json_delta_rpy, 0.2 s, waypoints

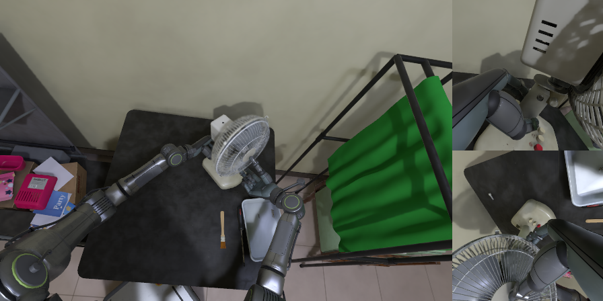R 748 240 227, 1 99 13, 0 13 -99, 113, tips 18 -9 148, 28 121 149, 8 121 150, -12 48 79, -26 47 71. L 750 371 115, 51 -71 -49, -81 -58 0, 36, tips 19 -27 148, 29 -79 149, 7 -83 149, -12 -51 67, -26 -50 61. Camera 347 78 1097, 38 27 -88, 75 -65 12

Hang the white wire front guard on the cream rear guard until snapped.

{"right": {"position": {"x": 0.4, "y": 1.6, "z": -2.2}, "rotation": {"roll": -0.4, "pitch": 0.5, "yaw": 0.0}, "grip": 0.98, "thumb": {"thumb_x": -0.1, "thumb_y": 0.2, "thumb_z": 0.1}, "index": {"index_x": -0.2, "index_y": -1.2, "index_z": -0.1}, "middle": {"middle_x": 0.0, "middle_y": -1.0, "middle_z": -0.1}, "ring": {"ring_x": -0.1, "ring_y": -0.1, "ring_z": -0.7}, "little": {"little_x": 0.3, "little_y": 0.1, "little_z": -0.5}}, "left": {"position": {"x": 0.0, "y": -0.1, "z": -0.2}, "rotation": {"roll": -0.2, "pitch": 0.1, "yaw": 0.1}, "grip": 0.18, "thumb": {"thumb_x": 5.9, "thumb_y": -42.8, "thumb_z": -16.9}, "index": {"index_x": -3.6, "index_y": 21.7, "index_z": -7.3}, "middle": {"middle_x": -0.2, "middle_y": 22.1, "middle_z": -8.1}, "ring": {"ring_x": 0.6, "ring_y": 0.5, "ring_z": -0.6}, "little": {"little_x": 0.5, "little_y": 0.0, "little_z": 0.0}}}
